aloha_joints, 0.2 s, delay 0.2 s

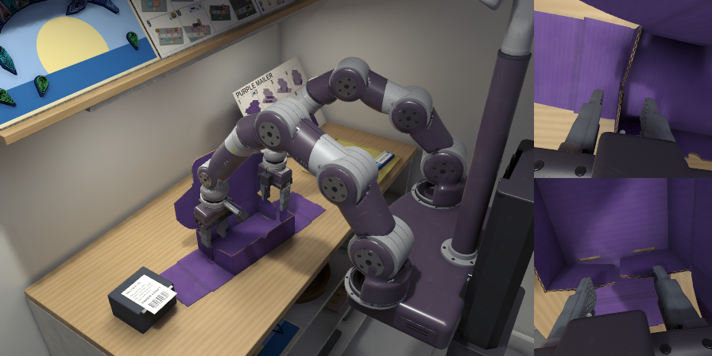R joints -15 38 18 85 0 38 -66, 495 -69 81, 2 1 -100, 99 -15 2, 65. L joints -1 32 21 87 2 31 -10, 525 178 103, 15 -2 -99, -16 -99 0, 44. Torso joints 725. Base. Camera -179 894 962, 49 -67 -56, -82 -57 -3
[-0.014, 0.555, 0.369, 1.522, 0.041, 0.545, -0.181, 0.47, -0.268, 0.657, 0.322, 1.483, 0.001, 0.658, -1.149, 0.70, 0.725, 0.000, 0.000, 0.000]

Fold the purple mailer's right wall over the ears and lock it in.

[-0.014, 0.609, 0.385, 1.495, 0.049, 0.503, -0.197, 0.36, -0.270, 0.652, 0.321, 1.488, 0.003, 0.668, -1.149, 0.78, 0.724, 0.000, 0.000, 0.000]
